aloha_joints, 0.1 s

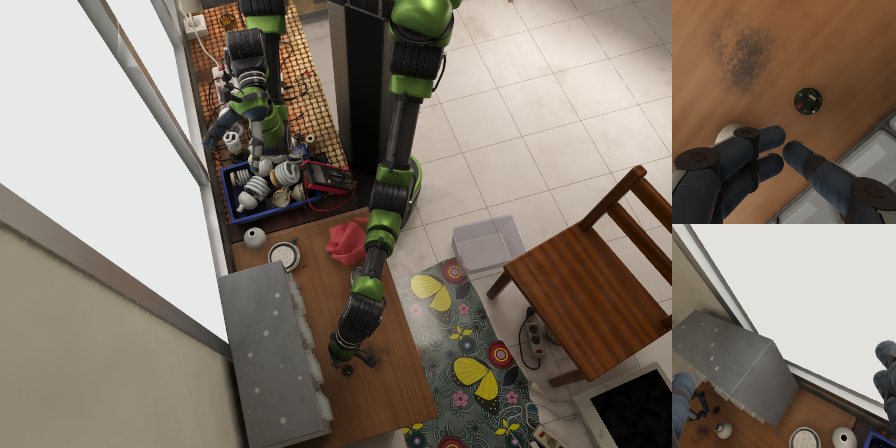R joints -29 44 144 12 -112 122, 529 -16 500, 86 1 -51, -12 -97 -21, 126, tips 0 -75 146, 12 74 147, -12 74 147. L joints 16 41 69 16 -73 157, 738 374 93, 0 0 -100, 99 -15 0, 0, tips 0 8 145, 12 -8 146, -12 -7 147. Torso joints 505. Camera 900 520 1443, -32 -24 -92, -49 87 -6
[0.271, 0.709, 1.210, 0.278, -1.275, 2.732, 0.00, 0.000, 0.008, 0.145, 0.012, -0.008, 0.146, -0.012, -0.007, 0.147, -0.500, 0.772, 2.513, 0.217, -1.962, 2.133, 1.00, 0.000, -0.075, 0.146, 0.012, 0.074, 0.147, -0.012, 0.074, 0.147, 0.505]

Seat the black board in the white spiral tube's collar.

[0.272, 0.713, 1.200, 0.285, -1.273, 2.722, 0.00, 0.000, 0.008, 0.145, 0.012, -0.008, 0.147, -0.012, -0.008, 0.147, -0.500, 0.773, 2.514, 0.217, -1.963, 2.134, 1.00, 0.000, -0.075, 0.146, 0.012, 0.074, 0.147, -0.012, 0.074, 0.147, 0.505]
